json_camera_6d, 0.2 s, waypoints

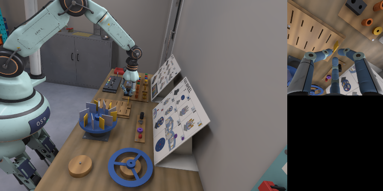R -90 -19 980, -15 87 47, 99 13 8, 18, tips 0 -17 147, 15 9 146, -14 9 147. Base. Camera 569, 14 -87 -47
{"arm": {"position": [-0.090, -0.019, 0.980], "rotation": [-0.006, -0.474, 0.881, 0.988, 0.132, 0.078], "gripper": 0.018, "thumb": [0.000, -0.017, 0.147], "index": [0.015, 0.009, 0.146], "middle": [-0.014, 0.009, 0.147]}, "base": [0.000, 0.000, 0.000]}

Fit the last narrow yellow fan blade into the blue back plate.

{"arm": {"position": [-0.088, 0.001, 0.997], "rotation": [0.027, -0.474, 0.880, 0.989, 0.143, 0.047], "gripper": 0.018, "thumb": [0.000, -0.018, 0.146], "index": [0.015, 0.009, 0.146], "middle": [-0.014, 0.009, 0.146]}, "base": [0.000, 0.000, 0.000]}
